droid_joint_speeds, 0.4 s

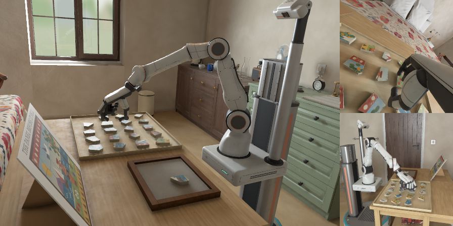R joints 39 16 102 21 34 -54, 596 -345 45, 2 0 -100, 96 -28 2, 29, tips 23 32 154, 23 101 156, 9 62 105, -14 57 94, -31 55 85. Torso joints 324. Base. Camera 931 988 529, -42 -86 -30, -90 43 7

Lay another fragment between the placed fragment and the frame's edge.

[0.37, 0.72, -1.02, 0.03, 0.85, -1.08, 0.79, 0.000, 0.000, 0.000, 0.000, 0.000, 0.000, 0.000, 0.000, 0.000, 0.000, 0.000, 0.000, 0.000, 0.000, 0.000, 0.000, 0.000, 0.000, 0.000]
